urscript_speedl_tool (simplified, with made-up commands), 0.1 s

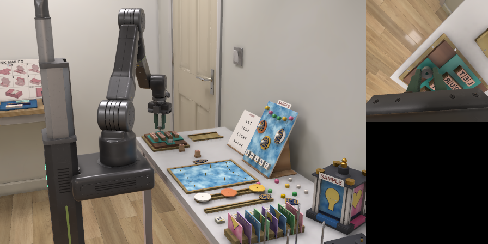R -119 594 1945, 0 100 0, 94 0 -33, 25. Base. Camera 653, 0 28 96, 100 1 0

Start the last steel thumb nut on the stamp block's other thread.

speedl(in_tool([-0.001, 0.002, 0.029, 0.00, 0.00, 0.00]), a=5)
rq_move(254)
set_base([0.000, 0.000, 0.00])
